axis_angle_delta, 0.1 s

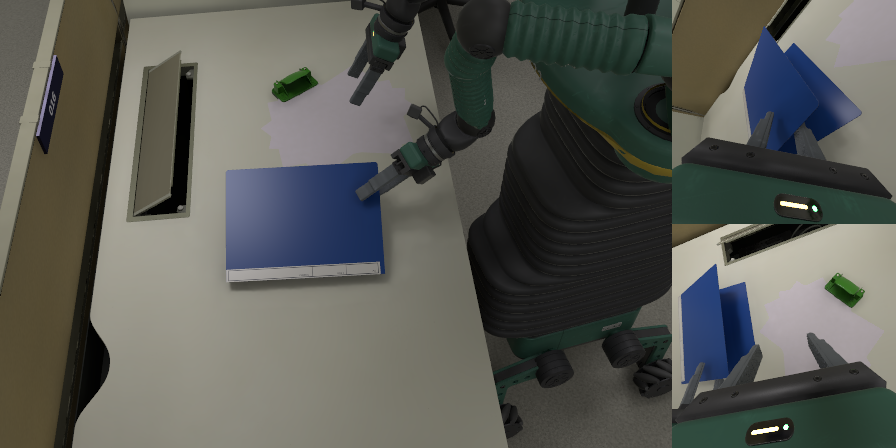R 467 -255 173, 46 -5 -89, -23 -97 -6, 78. L 505 -42 80, 82 -1 -57, -53 -42 -74, 36. Camera 778 928 1311, -12 -59 -80, -96 26 -5

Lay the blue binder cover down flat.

right position: -0.5 -1.4 -0.1; rotation: 0.74 0.50 0.46 0.2
left position: -0.2 -1.3 -2.3; rotation: 0.82 -0.11 -0.56 9.0; gripper: 3.9
